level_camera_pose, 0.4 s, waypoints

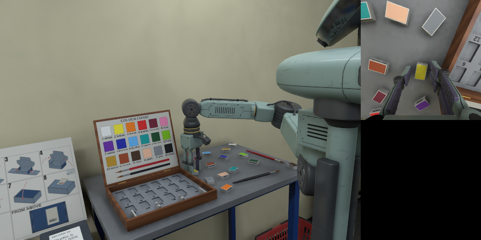R 31 396 951, 0 100 0, -70 0 -72, 43. Base. Camera 422, -1 20 98, 100 6 0
R508599488500600500430500428043 B500500500

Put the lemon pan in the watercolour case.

R508599488500600500431500428015
